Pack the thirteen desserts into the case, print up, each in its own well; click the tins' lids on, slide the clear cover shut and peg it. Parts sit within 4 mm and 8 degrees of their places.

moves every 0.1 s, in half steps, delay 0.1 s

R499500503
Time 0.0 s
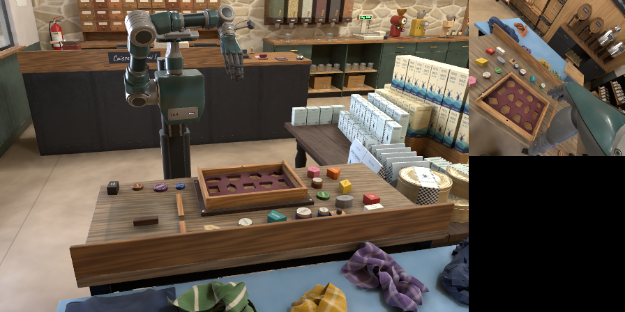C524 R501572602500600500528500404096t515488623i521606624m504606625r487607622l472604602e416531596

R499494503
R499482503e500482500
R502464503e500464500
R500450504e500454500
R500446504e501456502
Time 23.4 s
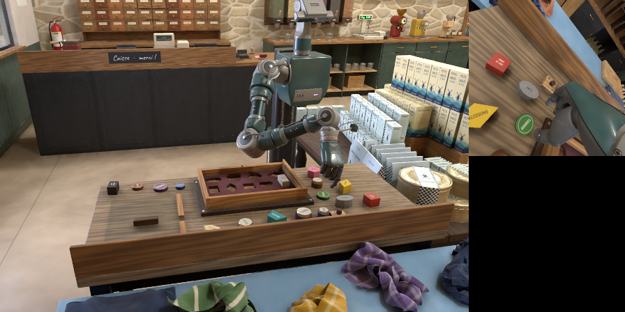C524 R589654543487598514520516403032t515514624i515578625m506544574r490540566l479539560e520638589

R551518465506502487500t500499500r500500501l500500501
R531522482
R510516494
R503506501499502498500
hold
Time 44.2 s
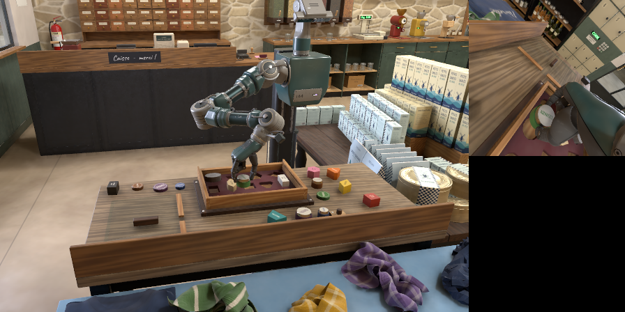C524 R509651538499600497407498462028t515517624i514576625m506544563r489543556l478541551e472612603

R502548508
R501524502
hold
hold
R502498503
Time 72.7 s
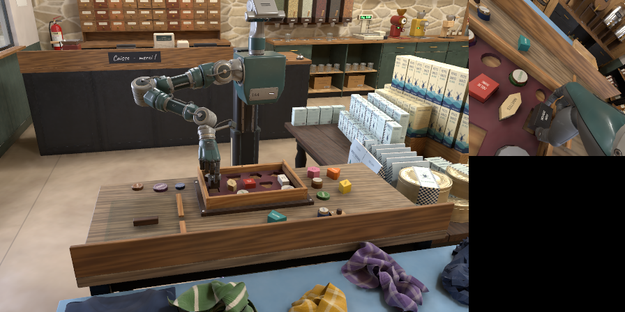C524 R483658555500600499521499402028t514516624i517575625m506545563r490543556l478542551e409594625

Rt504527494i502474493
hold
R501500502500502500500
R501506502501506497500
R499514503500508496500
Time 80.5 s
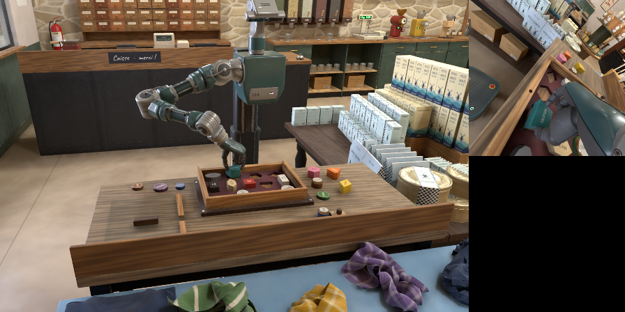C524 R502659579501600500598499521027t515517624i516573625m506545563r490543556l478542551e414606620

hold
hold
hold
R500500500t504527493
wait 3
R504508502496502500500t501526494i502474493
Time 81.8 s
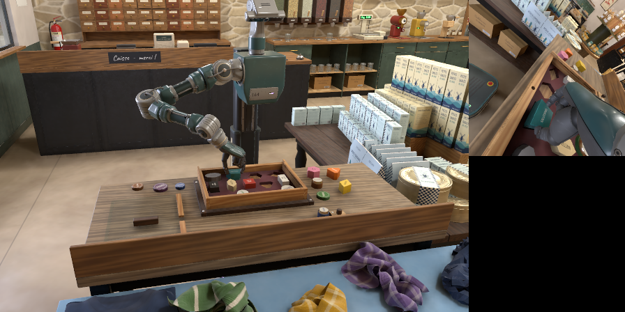C524 R502664579501600497598500520026t517518624i514574625m506545563r490543556l478542551e414607621

Rt501522495
hold
Rt500517496i501482496
R501500502t500506499i500494499
R501502502t500499500i500501500
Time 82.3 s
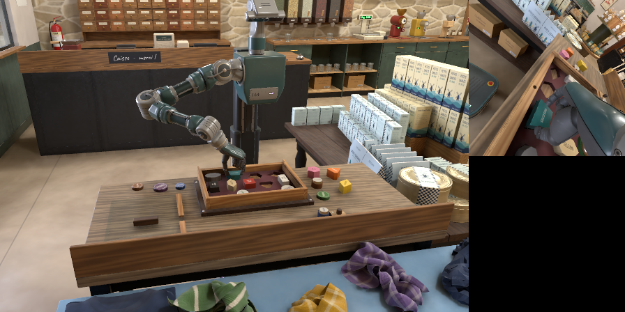C524 R502665579501600497598500520027t516517624i515574625m506545563r490543556l478542551e414607621

Rt500499500
Rt501499500i501502500
Rt500499500i500502500
R503498501t500495500i500506500m500500502r500499501l500499501
R504484502t499495500i500506500m500499506r500499504l500498504
R507466503t499497500i500504500l500499503
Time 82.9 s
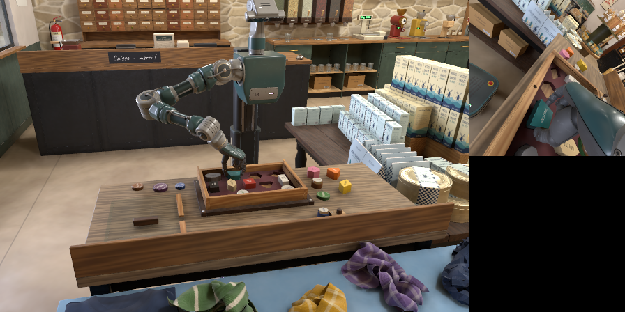C524 R502665578501600497598500520032t516513624i515578625m506545563r490542556l478542551e414608621

R525448506500492500500t499500500m500500506r500499507l501499506
R547442509500484500500t499499500i500503500m500500506l501499504
R575458513500480500500t500498500r500499505l501499504
R594482516500478500500t500498500m500500503r500500502l500500502e569560440
R603496520501476502500e582560435
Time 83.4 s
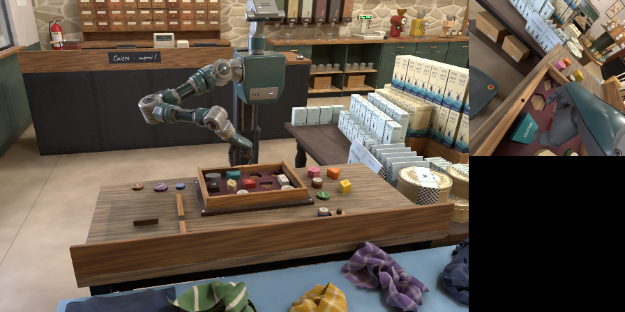C524 R511654580501600497596500529039t515510624i515584625m506543573r490540565l479539558e420612614

R604500522501474502500m500500501r500500501l500500501
R604500522500474500500
R604498522500476500500
R604498522500476500500
R604500522500476500500
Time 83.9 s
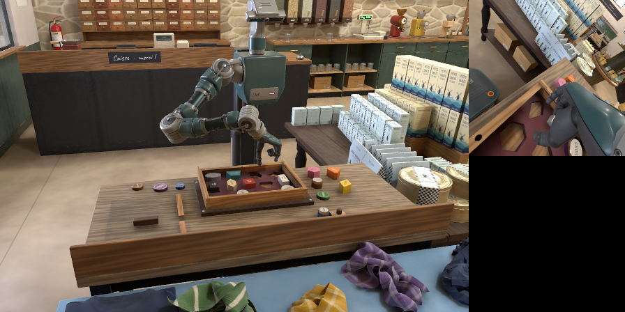C524 R538653585501600498587500550040t515508624i515585625m506544574r490540566l479539560e445626598

R603500520500476500500
R603500520500476500500
R601500521500476500500
R601500521500476500500
R598502521500476500500
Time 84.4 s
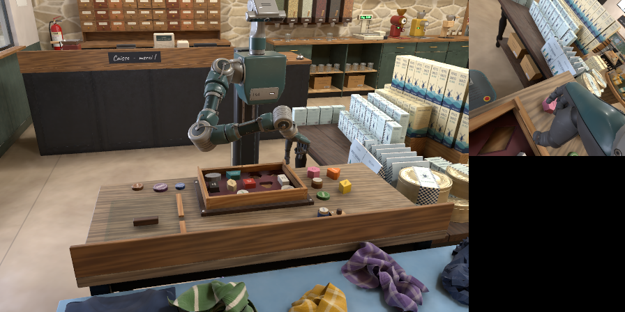C524 R565654590501600499574500568040t515508624i515585625m506544574r490540566l479539560e474630588

R590508519500478500500
R562518514500484500500
R534524510499492498500
R513516506
R504506502
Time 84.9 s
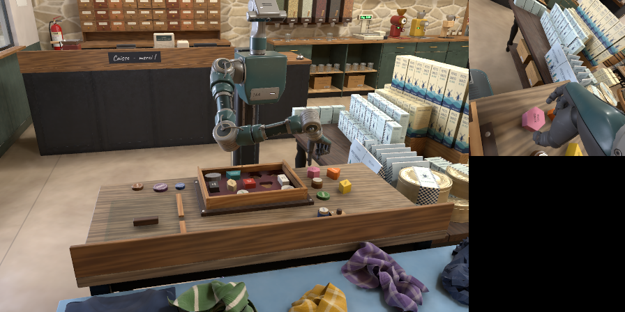C524 R584657593500600499562501579040t515508624i515585625m506544574r490540566l479539560e494630587

R501500502500500500500
R501500502
R501502502
R499518503
R496534505502498499500t500503500i500497500
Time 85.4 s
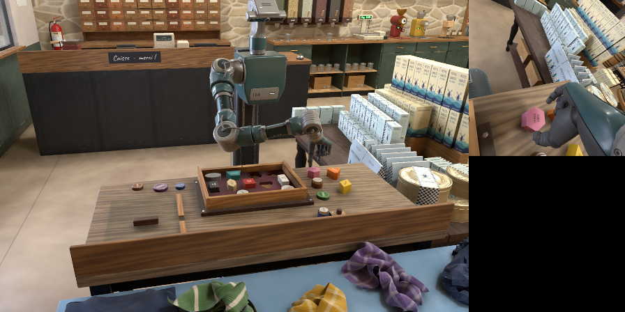C524 R584658593501600499561500579040t515508624i515585625m506544574r490540566l479539560e495630587

R497542507t500508500i500492500
R500538504t500512500i500488500
R502524503t500511500i500490500
R501510502t500504499i500495499m500500499r500500499
Rt501513498i502487498m500500497r500500497l500500498
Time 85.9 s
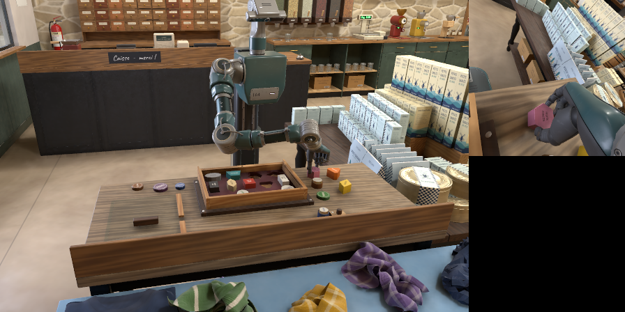C524 R584667594501600500561499579028t515516625i515576626m506544574r490540566l479539560e493633589

Rt502523495i503478494l501500497
Rt502524495i503476494m500500497r500500497
Rt502526494i503474493m500500497r500500497l501501497
Rm500500497r500500497
Rm500500497r500500497l500500498
R499498503i502475493m500500497r500500497l500500498
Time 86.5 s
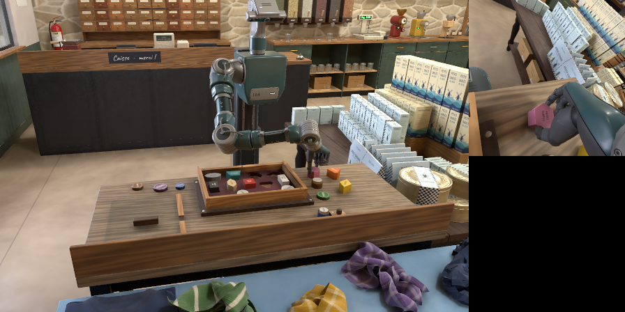C524 R584667594501600500561499579026t515518624i517575625m506544569r490540561l479540555e493633589

R501484502
R501466502m500500497r500501497l500501498
R497440502499502498500
R484424500
R456428493500506500500m500501498r500501499l500501498
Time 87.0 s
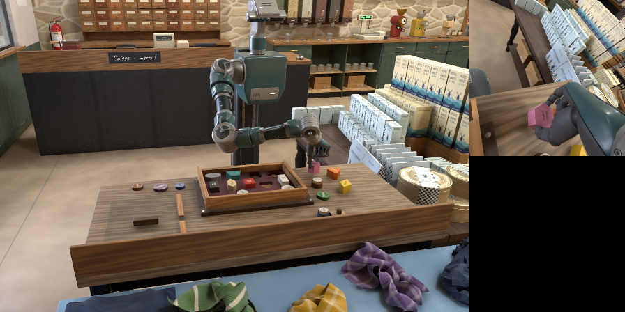C524 R583658594502600500561499579026t515518624i516575625m506544565r490541557l479541552e493631588

R429448491501508502500
R408472487501508502500
R401490487500508500500r499501499
R400500485500508500500
R403500486501508502500
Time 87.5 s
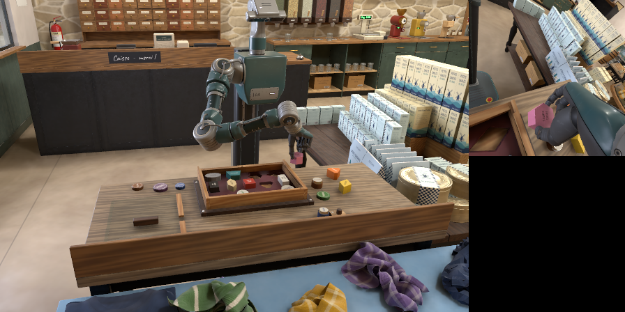C524 R562649590502600499567499575027t515518624i516575625m506545563r490542556l478541551e476629586

R403500486499506503500
R401500487499506503500
R401502487501508502500
R403506486500508500500
R416524487500508500500e415476541
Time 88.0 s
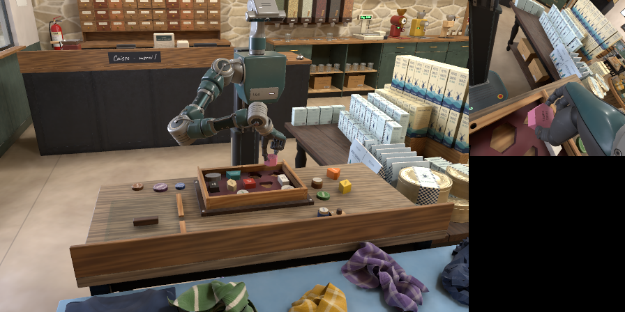C524 R535649586501600499572500570027t515518624i516575625m506545563r490542556l478541551e451626594

R432542492501506502500
R459546497501504502500
R483538499
R498522501
R501508502
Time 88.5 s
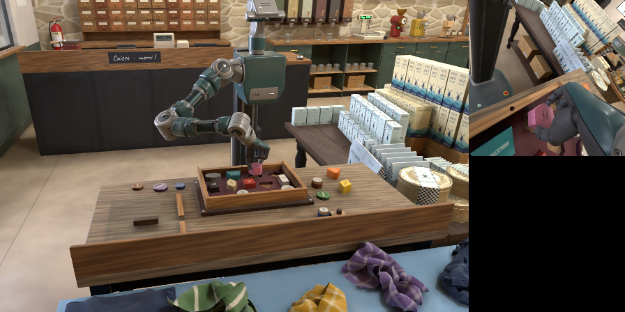C524 R523659584501600499574499567027t515518624i516575625m506545563r490542556l478541551e436623602

Rt503526494r500501500
hold
hold
hold
R499510503498500501500
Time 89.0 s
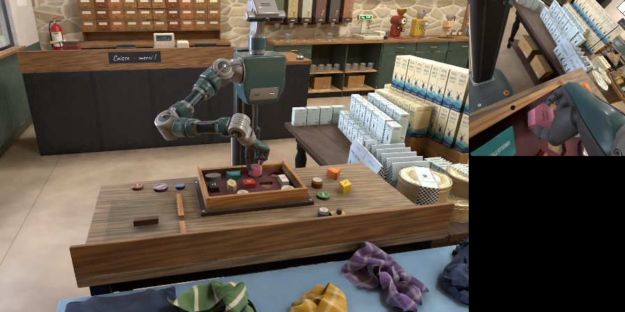C524 R523659584501600499574500567027t516518624i516575625m506545563r490543556l478541551e436623602

R499520503
R500526504
R502522503
R502514503
hold
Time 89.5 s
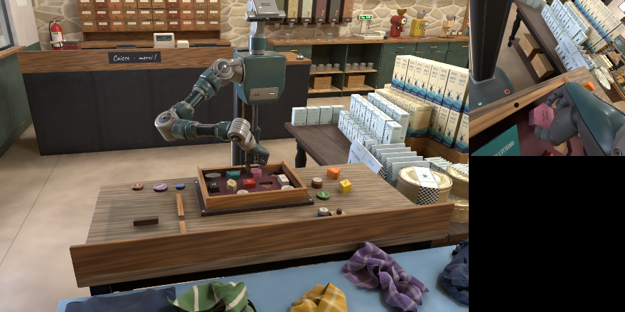C524 R522664584501600499574500567027t516518624i516575625m506545563r490543556l478541551e436625604

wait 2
R501502502t501513498i500487498
Rt499500500i500499500
R501502502t500499500i500501500
Rt500499500i501501500
Rt500499500i500502500
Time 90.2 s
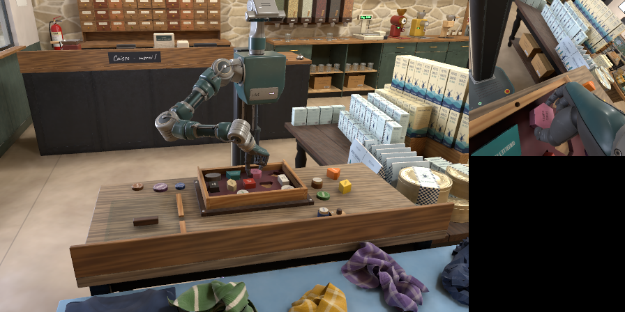C524 R522665584501600499574500567030t516516624i516577625m506545563r490543556l478541551e436625604

R501498502t500498500i500502500
R502484503t500494500i500505500m500499504r500498503l500499503
R508466502499502498500t500496500i500505500m500499507r500499503
R528450497i499503500m500498507r500498507l501498506
R553444492500502500500t499499500m500500506l500499504
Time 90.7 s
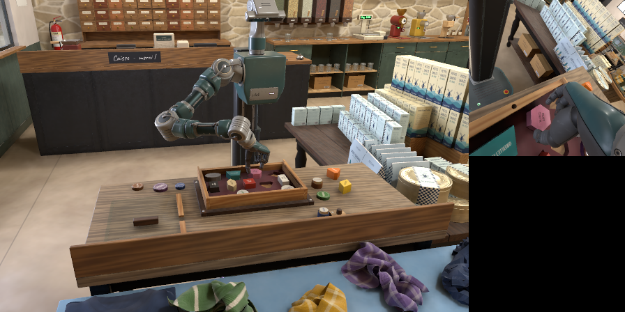C524 R523661584502600499575500566036t516511624i516582625m506543568r490542559l478540553e436624603

R580460485500504500500m500500505r500500504l500500502
R595482483500504500500r500500502l500500502
R601494482500504500500r500500502
R601498482500504500500
R602500484502504499500i500501500l501500502
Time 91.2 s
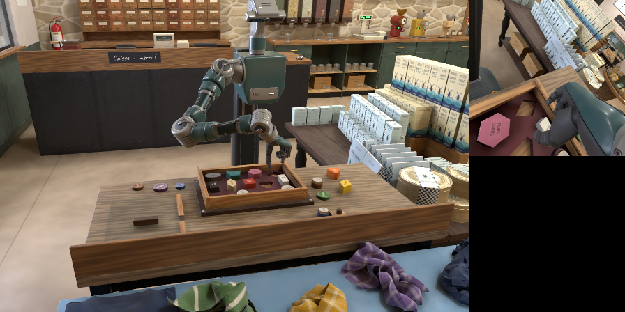C524 R545654579501600499577500564037t515510624i515582625m506543574r490541565l478539558e454627592

R602500484r500499501
R601498482499504498500
R599500483499504498500
R596506485499504498500
R587514486499504498500
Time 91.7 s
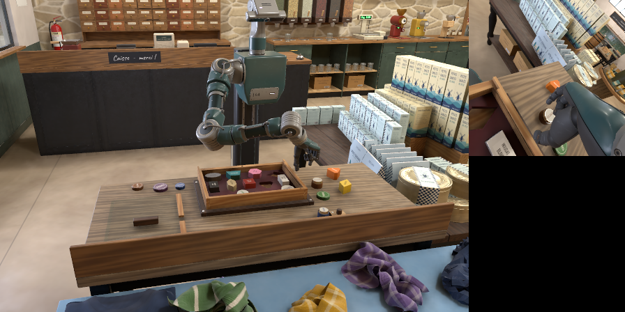C524 R572654574502600501579498562038t515510624i515583625m506543574r490540566l479539560e479628585

R562522491
R535526496
R513518499
hold
hold
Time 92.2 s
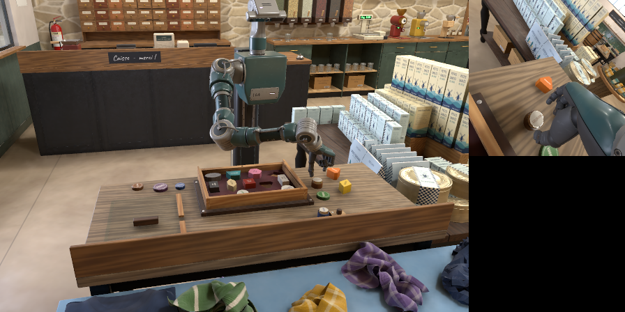C524 R583659571502600500579498561038t515510624i515583625m506543574r490540566l479539560e492628585

hold
R500510504
R500522504498502501500
R499536503
R499540503t500503500i500497500
R501538502t500508500i500491500
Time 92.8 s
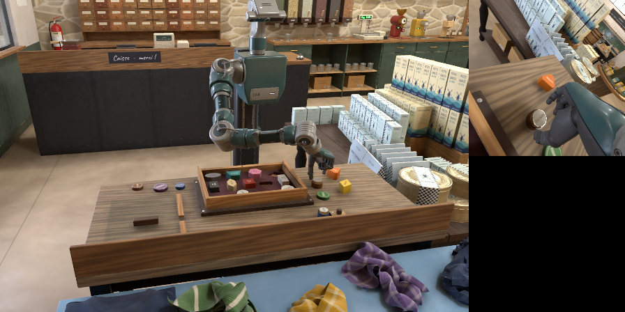C524 R583663571502600500580499560038t515510624i515583625m506543574r490540566l479539560e491629586

R501528502t500512500i500488500
R501514502t500511500i500489500
Rt500503500i500495500
R502502503i501496499
Rt501510498i502488498m500500498r500501498l500500498
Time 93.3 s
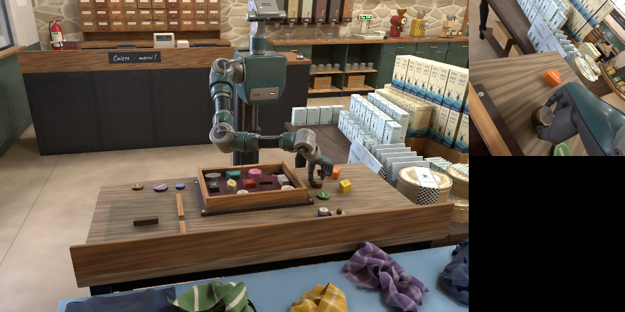C524 R583669571502600500580498560025t514519625i514574626m506543574r490540566l479539560e491632588

Rt502518496i503482496m500500497r500500497
R499500503t502520496i502482496m500500497l501500497
Rt502521495i502480495m500500497r500500497
Rm500500497r500500497l501501498
R501496502m500500497l500500498
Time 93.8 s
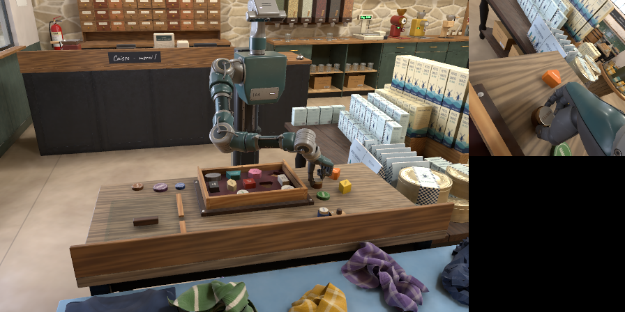C524 R583669571502600500580498560023t515519624i515572625m506543571r490540563l479539557e491632588

R501482502m500500497r500500497l500500498
R500460500
R492432498500502500500i503479495m500500497r500501497l500501498
R478416490
R449430477500502500500
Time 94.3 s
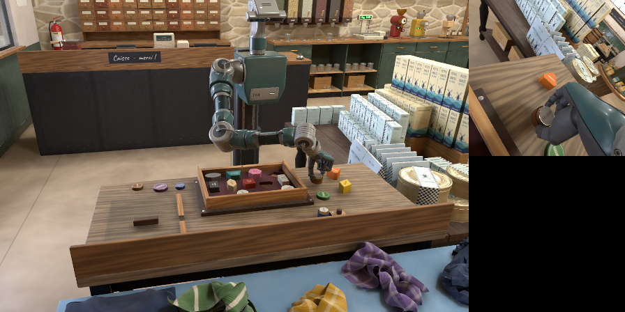C524 R582662571502600500580499559023t515520624i515572625m507543566r490540559l479540554e491629586

R424456462500504500500m500501498r500501498l500501498e441476486
R406482456e427482495
R402492453501504502500
R402500453501504502500m500501499r499501499
R402500453500504500500
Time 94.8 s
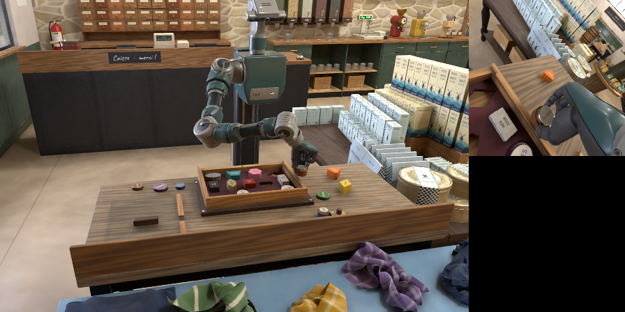C524 R562651561502600499582498557023t515520624i516572625m506544563r490542556l478541551e475624584

R402502453500504500500
R403504455500504500500
R413522459501504502500
R426540465501504502500
R454548478
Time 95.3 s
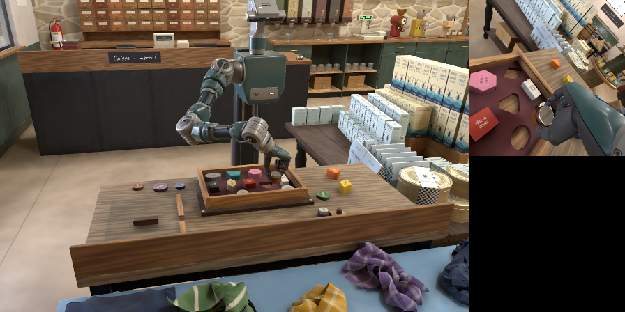C524 R537653549503600500584498554024t515520624i516572625m506545563r490542556l478542551e459622587

R482542492
R497526502
hold
hold
hold
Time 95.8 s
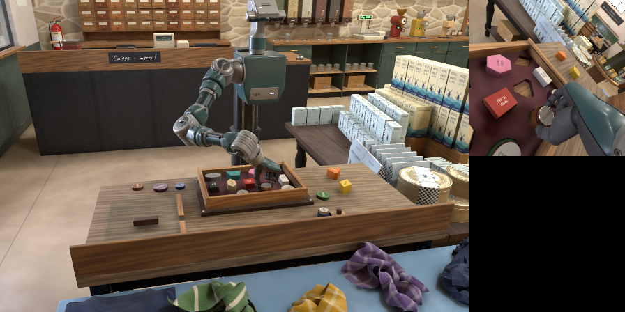C524 R530662545502600500585498553024t515520624i516572625m506545563r490542556l478542551e457624589

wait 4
R502506503
R501516502
R501520502
R502518503
R502512503t503520496r500501500
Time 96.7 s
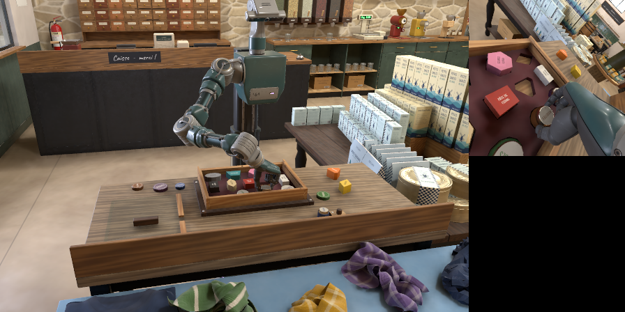C524 R530664545502600500585498553024t515520624i516572625m506545563r490542556l478542551e457625589

hold
hold
hold
R502500503t501511498i501490498
R502502503t499500500i500500501
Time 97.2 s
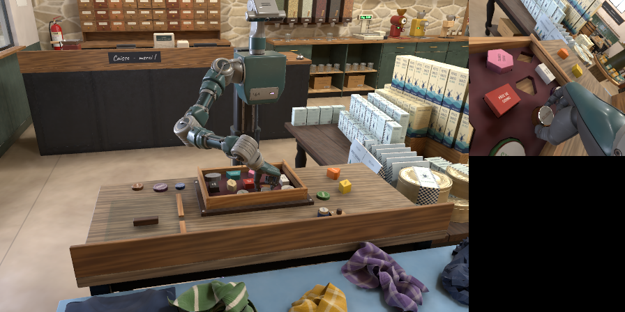C524 R530666545502600500585498553024t516519624i516572625m506545563r490543556l478542551e457625590

Rt500499500i500501500
R501500502t500498500i500501500
Rt500498500i500501499
R501496502t500498500i500502500
R502480503t500496500i500506500m500499504r500498503l500499501
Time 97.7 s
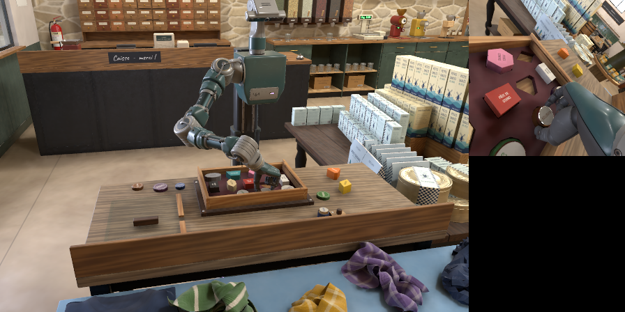C524 R530667545502600500585498553028t516517624i515574626m506545563r490543556l478542551e457625590

R508460505i500505500m500499506r500497504l501498505
R528442509499506503500t500498500r500498506l500499504
R556436516498512504500t499499500m500500506r500500504l500499503
R585452522498514504500t499500500m500500505r500500503l500500502e538488477
R602478527497516507500m500500505r500500502
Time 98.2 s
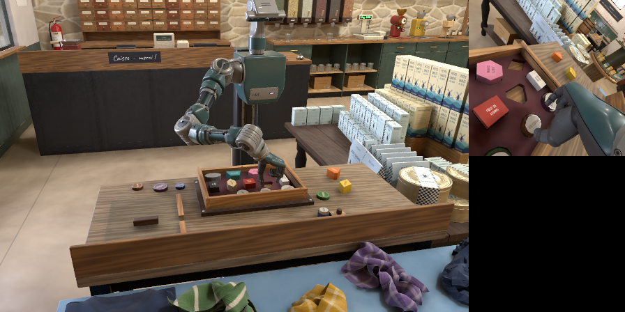C524 R536656547501600499587500549033t516513624i515580625m506544569r490540562l478540555e459623587

R611494530497516507500r500500502l501500502
R611498530496516505500r500500502
R609500531498516504500r500500502l500500502
R611500530498516504500r500500502l500500502
R611500530496516505500
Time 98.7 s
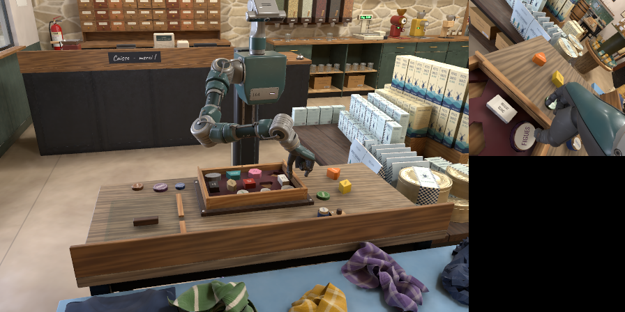C524 R564653553495600498593505536033t515513624i515580625m506544574r490540565l478540558e477623583

R611500530496516505500
R611498530498516504500
R610500528498516504500
R607504527497516507500
R598508528497516507500
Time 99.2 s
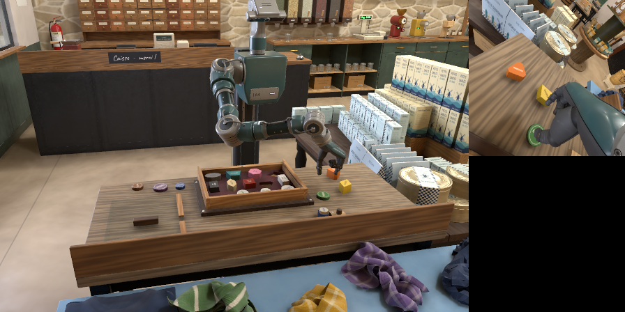C524 R592653560490600497597510522033t515513624i515580625m506544574r490540566l478540559e500621582

R573516522498512504500e564486513
R543522514e534488506
R517516506499502498500e512492500
Re503498501
R498500501
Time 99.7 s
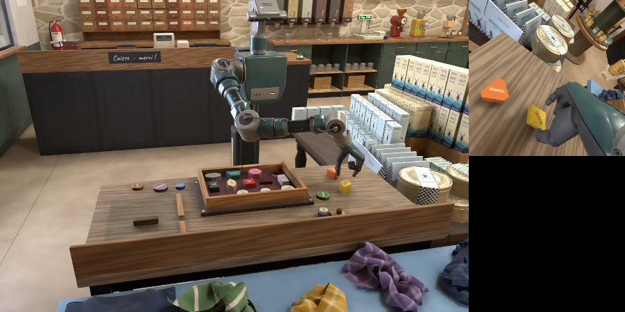C524 R609657565487599497598514514033t515513624i515580625m506544574r490540566l478540559e515618585

hold
hold
hold
R499500503
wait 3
R499520503
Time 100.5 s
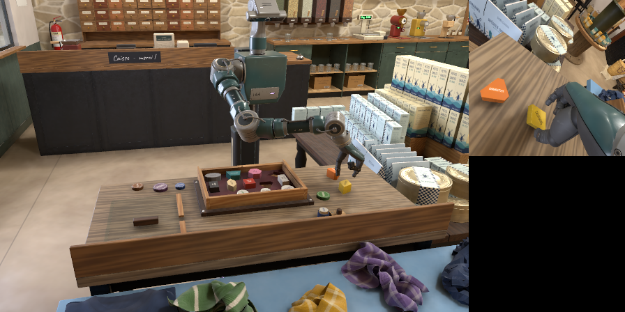C524 R609658564487599497598513514033t515513624i515580625m506544574r490540566l478540559e514618585

R499540503t500503500i500497500
R499550503t500509500i500492500
R499544503t500512500i500488500
R499526503t500508500i500492500
Rt500505499i500494499m500500499r500500499
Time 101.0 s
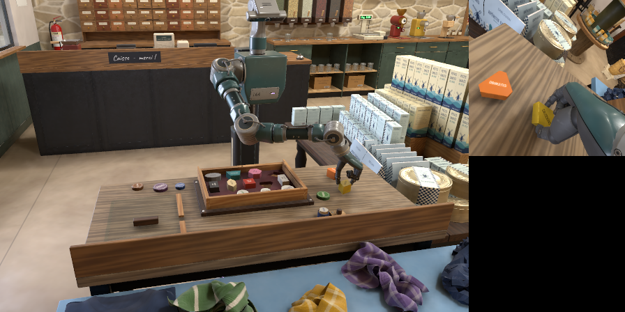C524 R608667564487599497598513514022t515521625i515572626m506544574r490540566l478540559e514622587

Rt501514496i502486496m500500497r500500497l501500498
Rt502524493i503477493
Rt502524493i503477493m500500497r500500497l501500497
Rt502525493i503475492m500500497r500500497
Rm500500497l501500498
Rm500500497r500500497l500500498
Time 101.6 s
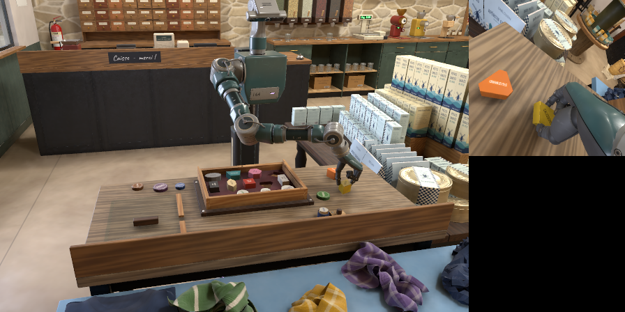C524 R609668564488599497598513514019t515523624i515570625m507544570r490540562l479540556e514622587

R501498502m500500497l500500498
R501484502
R501462502m500500497r500501497l500501498
R501432502
R497412502500502500500m500500497l500501498
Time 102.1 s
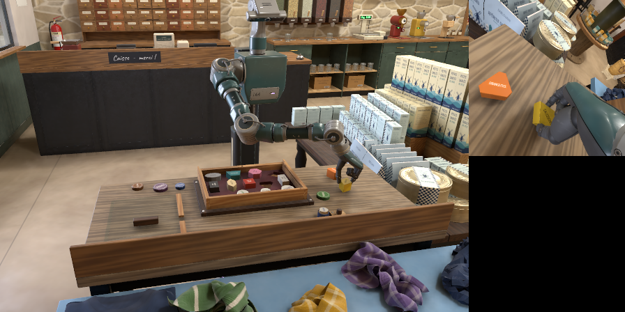C524 R609664564487599497598513514019t515523624i515570625m507544566r490540559l479540554e514621586

R485406506500510500500
R467416515500518500500t502525493m500501498r500501499l500501498
R440446524500528500500e437500480
R418478530500534500500
R407498535501536502500r500501499
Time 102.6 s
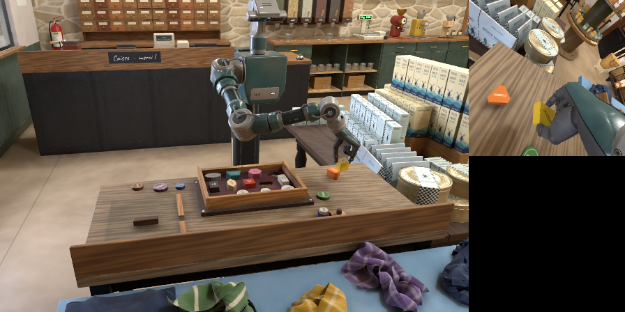C524 R602644567488599498599512502020t515523624i515570625m507545562r490542557l478542551e507616581

R406500537501538502500
R406500537501538502500
R408500536501538502500
R408500536501538502500
R408500536501538502500
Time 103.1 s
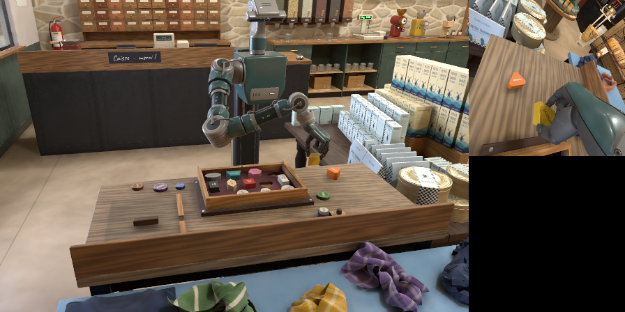C524 R577643576488599503594512468020t515523624i515570625m507545562r490543556l478542551e483623582

R408500536501538502500
R408502536501538502500
R409508535501536502500
R415520534501534502500
R444550524501526502500
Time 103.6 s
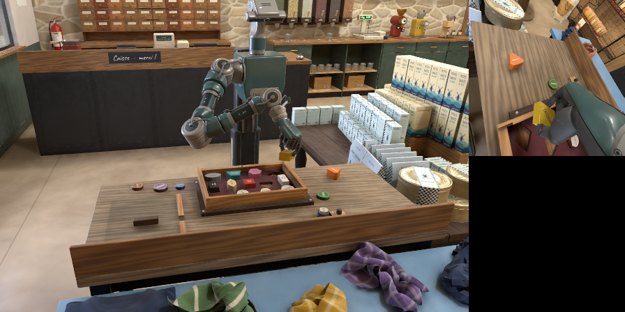C524 R552644585491599507578512439020t515523624i515570625m507545562r490543556l478542551e462627589

R475576513501514502500
R494574506
R499552503
R501526502
hold
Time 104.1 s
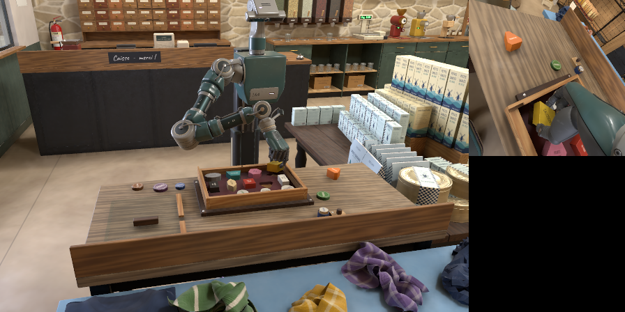C524 R544659588491599509570513430020t515523624i515570625m507545562r490543556l478542551e452633598

hold
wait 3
R504498502
hold
hold
R501500502
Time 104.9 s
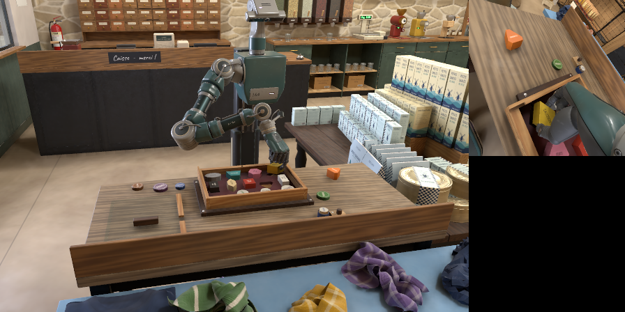C524 R545660588491599509570513430020t515523624i515570625m507545562r490543556l478542551e452633598

hold
R501502502
R500510504
R500520507502500499500
R500524507
R500524504
R501514502
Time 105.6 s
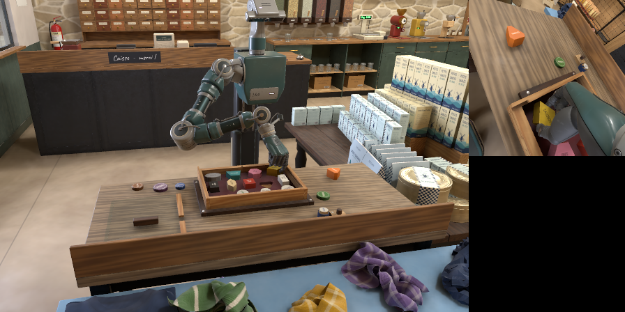C524 R544664589492599510570513430020t515523624i515570625m507545562r490543556l478542551e451634600

hold
R502500503
hold
Rt501519495i503481495
R502500503t500506499i501493499
R501502502t500499500i500501500
